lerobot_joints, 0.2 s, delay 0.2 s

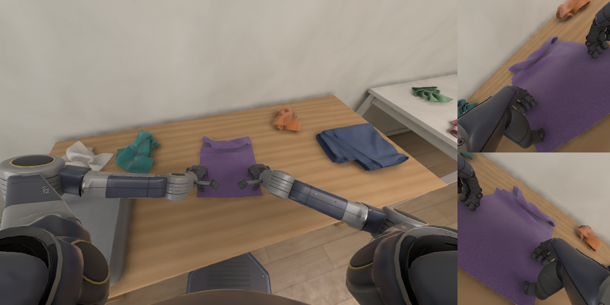R joints 59 51 -112 114 14 -67 64, 423 -106 817, 1 7 -100, 99 13 2, 49, tips 15 15 125, 21 79 126, 4 80 125, -13 77 122, -28 79 109. L joints 46 74 -124 115 18 -61 96, 418 109 817, 1 -7 -100, -100 8 -2, 49, tips 15 -16 124, 21 -78 125, 4 -80 125, -13 -78 122, -28 -79 110. Torso joints 570. Base. Head 0 52. Camera 107 0 1425, 62 0 -79, 0 -100 0
{"right_j1.pos": 59.1, "right_j2.pos": 51.2, "right_j3.pos": -111.9, "right_j4.pos": 114.5, "right_j5.pos": 14.5, "right_j6.pos": -66.7, "right_j7.pos": 64.0, "right_grip.pos": 51, "right_thumb_x.pos": 14.8, "right_thumb_y.pos": 15.1, "right_thumb_z.pos": 124.5, "right_index_x.pos": 21.2, "right_index_y.pos": 78.6, "right_index_z.pos": 125.5, "right_middle_x.pos": 3.7, "right_middle_y.pos": 80.2, "right_middle_z.pos": 125.1, "right_ring_x.pos": -12.7, "right_ring_y.pos": 77.1, "right_ring_z.pos": 121.8, "right_little_x.pos": -28.0, "right_little_y.pos": 79.2, "right_little_z.pos": 109.2, "left_j1.pos": 45.6, "left_j2.pos": 74.5, "left_j3.pos": -123.6, "left_j4.pos": 115.4, "left_j5.pos": 17.7, "left_j6.pos": -61.3, "left_j7.pos": 95.8, "left_grip.pos": 51, "left_thumb_x.pos": 14.8, "left_thumb_y.pos": -15.5, "left_thumb_z.pos": 124.0, "left_index_x.pos": 20.8, "left_index_y.pos": -78.4, "left_index_z.pos": 125.1, "left_middle_x.pos": 3.7, "left_middle_y.pos": -80.0, "left_middle_z.pos": 124.8, "left_ring_x.pos": -12.5, "left_ring_y.pos": -77.9, "left_ring_z.pos": 121.9, "left_little_x.pos": -27.9, "left_little_y.pos": -79.4, "left_little_z.pos": 109.6, "t1.pos": 570.2, "forward.pos": 0.0, "left.pos": 0.0, "turn_left.pos": 0.0, "pan.pos": -0.1, "tilt.pos": 51.7}

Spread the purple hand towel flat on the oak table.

{"right_j1.pos": 59.4, "right_j2.pos": 51.2, "right_j3.pos": -112.3, "right_j4.pos": 114.3, "right_j5.pos": 14.2, "right_j6.pos": -66.4, "right_j7.pos": 64.0, "right_grip.pos": 0, "right_thumb_x.pos": 17.7, "right_thumb_y.pos": 50.0, "right_thumb_z.pos": 115.6, "right_index_x.pos": 20.2, "right_index_y.pos": 58.0, "right_index_z.pos": 121.4, "right_middle_x.pos": 3.8, "right_middle_y.pos": 65.9, "right_middle_z.pos": 123.1, "right_ring_x.pos": -12.6, "right_ring_y.pos": 68.9, "right_ring_z.pos": 121.8, "right_little_x.pos": -27.0, "right_little_y.pos": 71.0, "right_little_z.pos": 109.2, "left_j1.pos": 46.0, "left_j2.pos": 74.1, "left_j3.pos": -124.1, "left_j4.pos": 115.6, "left_j5.pos": 16.4, "left_j6.pos": -61.3, "left_j7.pos": 96.1, "left_grip.pos": 0, "left_thumb_x.pos": 17.7, "left_thumb_y.pos": -51.3, "left_thumb_z.pos": 114.6, "left_index_x.pos": 20.8, "left_index_y.pos": -58.0, "left_index_z.pos": 121.0, "left_middle_x.pos": 3.8, "left_middle_y.pos": -66.0, "left_middle_z.pos": 122.7, "left_ring_x.pos": -12.5, "left_ring_y.pos": -68.7, "left_ring_z.pos": 122.0, "left_little_x.pos": -27.9, "left_little_y.pos": -70.8, "left_little_z.pos": 109.6, "t1.pos": 569.9, "forward.pos": 0.1, "left.pos": 0.0, "turn_left.pos": 0.0, "pan.pos": 0.0, "tilt.pos": 51.7}
